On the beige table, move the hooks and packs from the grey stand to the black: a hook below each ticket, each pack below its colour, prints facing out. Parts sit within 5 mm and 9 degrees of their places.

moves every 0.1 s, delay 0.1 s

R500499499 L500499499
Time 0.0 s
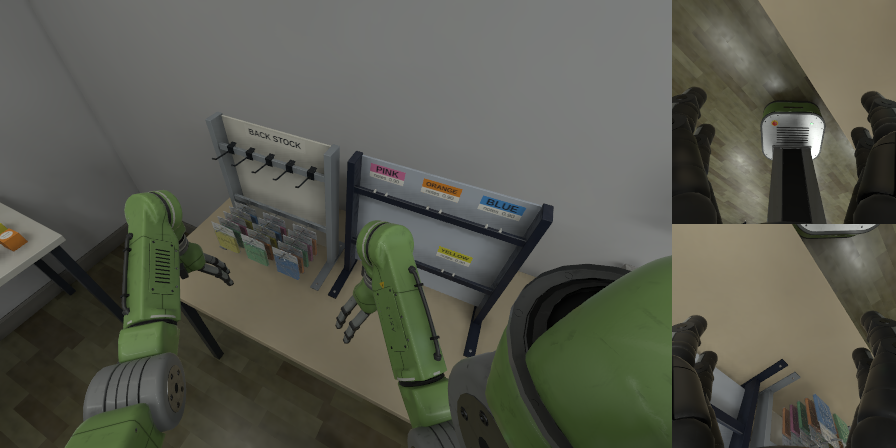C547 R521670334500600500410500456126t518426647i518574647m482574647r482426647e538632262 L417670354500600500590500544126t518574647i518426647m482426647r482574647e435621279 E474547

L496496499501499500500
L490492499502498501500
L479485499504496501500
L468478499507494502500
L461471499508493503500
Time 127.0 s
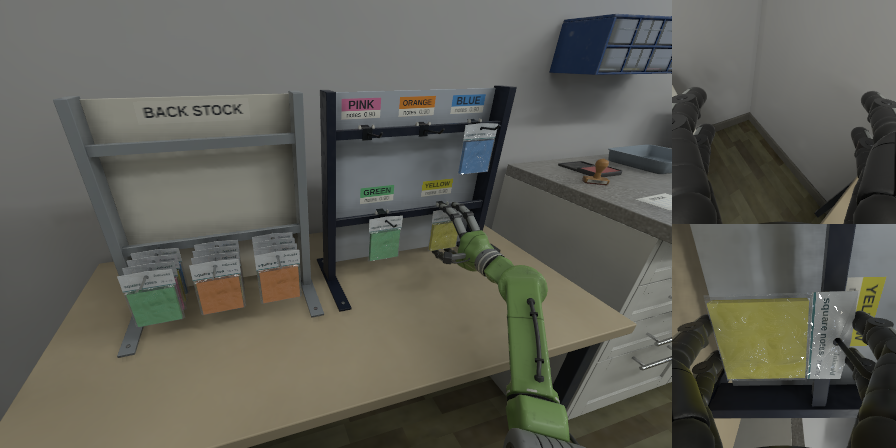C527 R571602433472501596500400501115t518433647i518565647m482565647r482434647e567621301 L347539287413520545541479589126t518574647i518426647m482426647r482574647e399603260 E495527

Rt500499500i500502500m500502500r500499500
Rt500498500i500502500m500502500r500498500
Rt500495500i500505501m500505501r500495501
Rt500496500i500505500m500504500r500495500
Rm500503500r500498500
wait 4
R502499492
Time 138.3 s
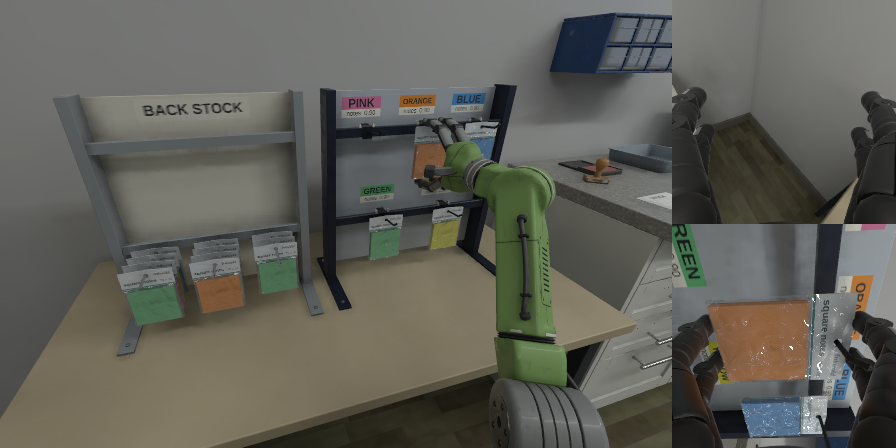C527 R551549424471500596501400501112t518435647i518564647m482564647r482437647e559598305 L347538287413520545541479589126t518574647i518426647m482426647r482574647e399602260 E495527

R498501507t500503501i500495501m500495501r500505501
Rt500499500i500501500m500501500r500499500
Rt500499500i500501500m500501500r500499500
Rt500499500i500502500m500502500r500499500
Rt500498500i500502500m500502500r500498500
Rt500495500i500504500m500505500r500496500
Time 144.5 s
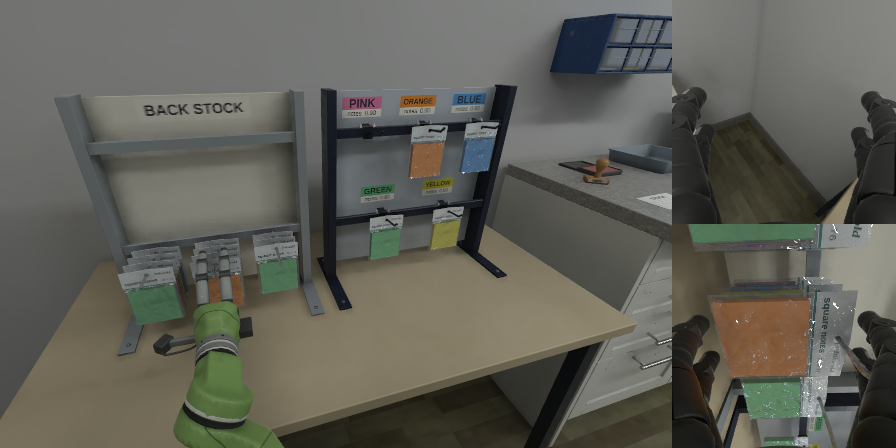C527 R445600373472500596500400500126t518428647i518571647m482571647r482429647e517634268 L348538287413520545541479589126t518574647i518426647m482426647r482574647e399602260 E495527

hold
Rt500503500i500497500m500498500r500502500
Rt500505500i500495500m500492500r500505500
Rm500496500
Rt500503500i500496500m500497500r500504500
Rt500502500i500501500m500502500r500504500
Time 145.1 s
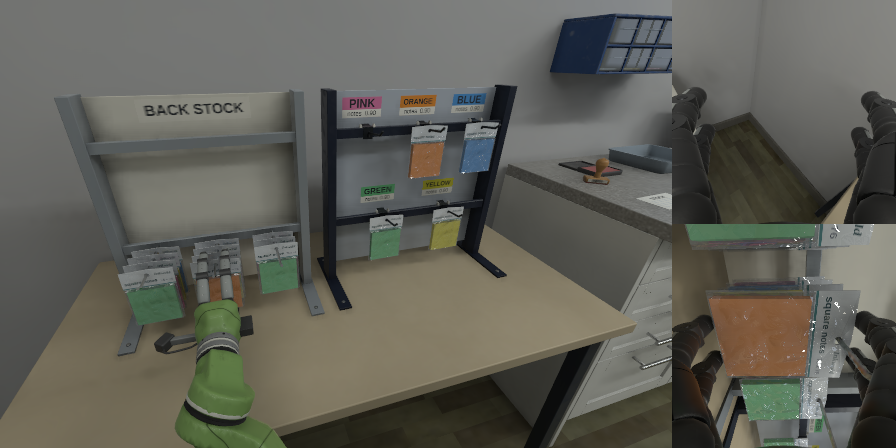C527 R445600373472500596500400500117t518434647i518567647m482566647r482434647e517634268 L348538287413520545541479589126t518574647i518426647m482426647r482574647e399602260 E495527

Rt500502500i500501500r500504500
Rt500503500r500499500
Rt500501500i500498501m500499500r500501500
Rt500504501i500490502m500491502r500509502
Rt500509502i500482503m500483503r500518503
Rt500513502i500478503m500479503r500522502
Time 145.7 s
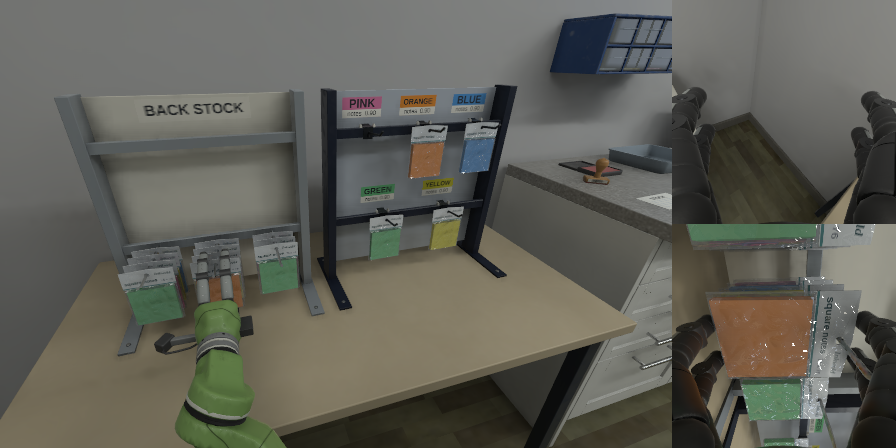C527 R445600373472500596500400500114t518436647i518566647m482566647r482436647e517634268 L348538287413520545541479589126t518574647i518426647m482426647r482574647e399602260 E495527

Rr500522502
hold
hold
R501498497
R502496493
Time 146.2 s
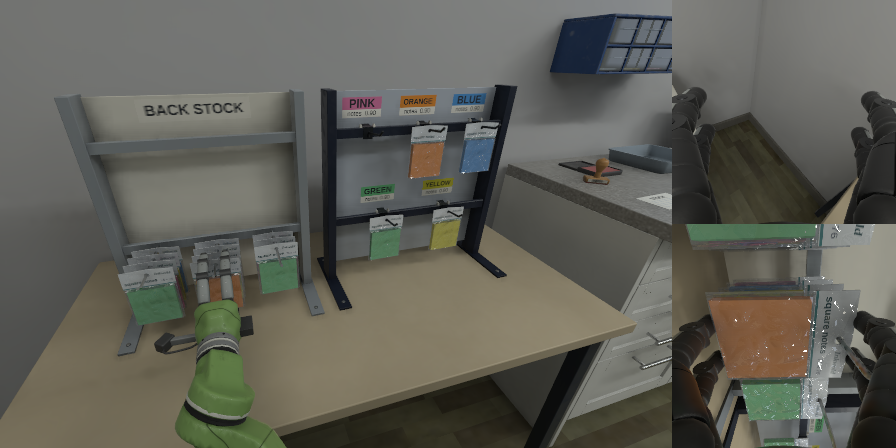C527 R445600373472500596500400500112t518437648i518565647m482565647r482437647e517634268 L348538287413520545541479589126t518574647i518426647m482426647r482574647e399602260 E495527

R505495484
R508496475
R509494472
R510491472500500500500
R513489470
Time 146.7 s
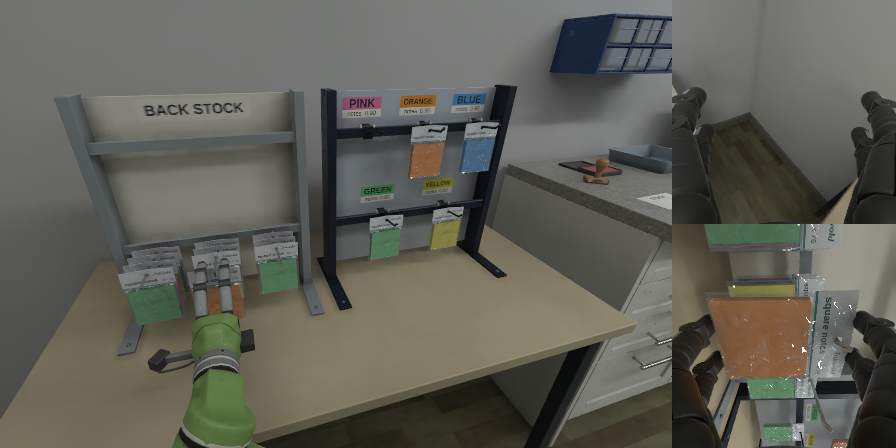C527 R448599362471500596500400500112t518437647i518565647m482564647r482437647e520636263 L348538287413520545541479589126t518574647i518426647m482426647r482574647e399602260 E495527

R519488471
R532484486
R544481504
R549479514
R549479515
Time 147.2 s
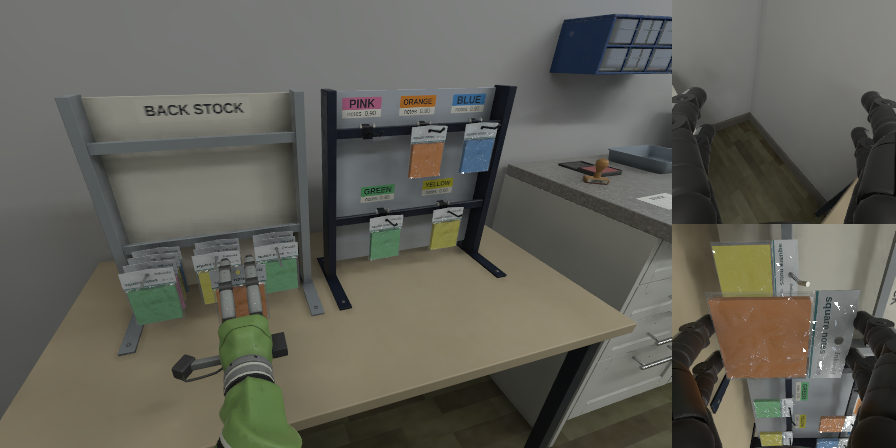C527 R464591355471500596500400500112t518437647i518565647m482564647r482437647e529637257 L348538287413520545541479589126t518574647i518426647m482426647r482574647e399602260 E495527

R549479515
R549480515
R549480516
R549479517
R549479518
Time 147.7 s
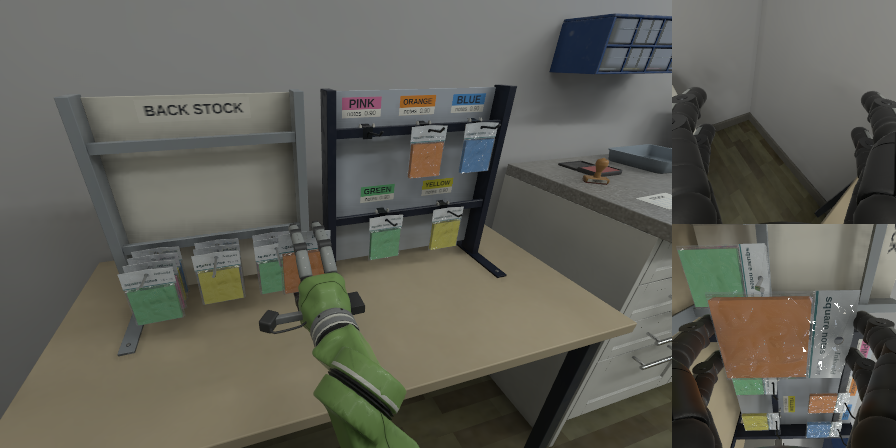C527 R490580364471500596500400500112t518437647i518565647m482564647r482437647e537634258 L348538287413520545541479589126t518574647i518426647m482426647r482574647e399602260 E495527

R548480519
R547480520
R547480520
R547479520
R547480520
